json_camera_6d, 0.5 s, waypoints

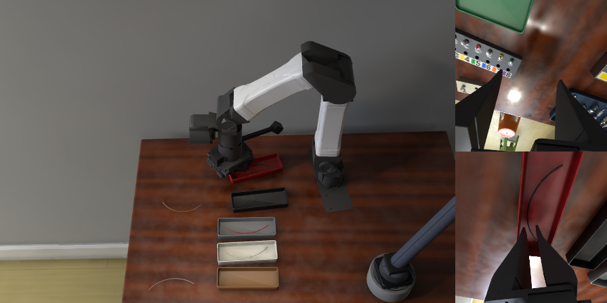R 44 38 1489, 2 61 79, 57 64 -51, 14. L 9 506 1005, 2 58 81, 17 80 -58, 75. Camera 1235, -5 -60 -80
{"right": {"position": [0.044, 0.038, 1.489], "rotation": [0.818, -0.461, 0.343, 0.575, 0.640, -0.510], "gripper": 0.014}, "left": {"position": [0.009, 0.506, 1.005], "rotation": [0.985, -0.148, 0.088, 0.172, 0.799, -0.576], "gripper": 0.075}}

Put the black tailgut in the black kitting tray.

{"right": {"position": [0.044, 0.041, 1.492], "rotation": [0.816, -0.474, 0.330, 0.576, 0.630, -0.520], "gripper": 0.014}, "left": {"position": [0.009, 0.506, 1.005], "rotation": [0.985, -0.148, 0.088, 0.172, 0.799, -0.576], "gripper": 0.075}}
